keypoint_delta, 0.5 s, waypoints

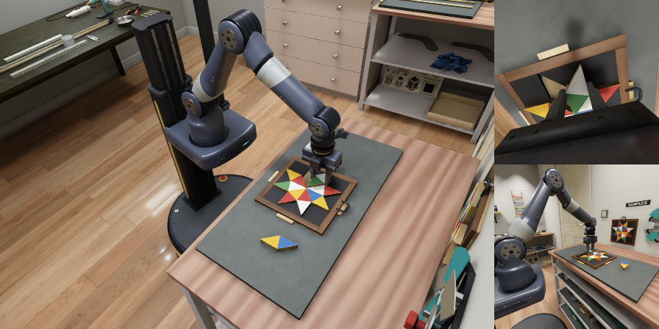R 155 796 740, 0 100 0, 79 0 -61, 40. Base. Camera 845, -7 69 72, 99 10 0

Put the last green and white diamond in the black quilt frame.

R503508501505500497492501506 B500499500
